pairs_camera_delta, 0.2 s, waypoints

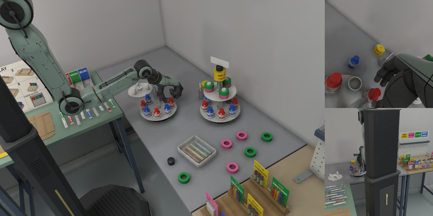R 43 -55 1352, 14 77 62, 86 -41 31, 45, tips 19 23 148, 31 88 150, 8 87 149, -13 51 73. Base. Camera 893, -14 -77 -62

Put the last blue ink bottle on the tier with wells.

position x=+1 y=-40 z=+5 rotation rx=-0.1 ry=-0.8 rz=-0.6 grip=-1 thumb thumb_x=+0 thumb_y=+1 thumb_z=+0 index index_x=+0 index_y=+1 index_z=+0 middle middle_x=+0 middle_y=+0 middle_z=+0 ring ring_x=+0 ring_y=-2 ring_z=+5 | base forward=+0 left=+0 turn_left=+0.0
